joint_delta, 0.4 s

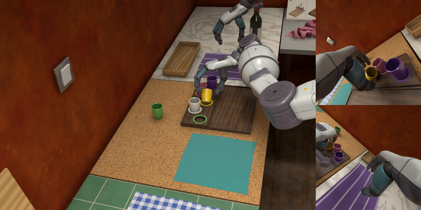R joints 65 89 -51 107 -103 45 -163, 643 -553 168, 0 1 -100, 99 11 0, 70, tips 21 12 153, 34 103 155, 9 103 154. L joints 86 -9 -87 75 4 -105 87, 728 -271 71, 29 28 -92, -91 -22 -36, 64, tips 21 -16 153, 34 -100 155, 9 -100 154. Torso joints 472. Camera 625 1017 916, 21 -79 -58, -98 -18 -10

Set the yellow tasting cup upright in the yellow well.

R500499500499501501499501t500499500i500500500m500500500 L495505489487500519511501t500500500i500500500m500500500
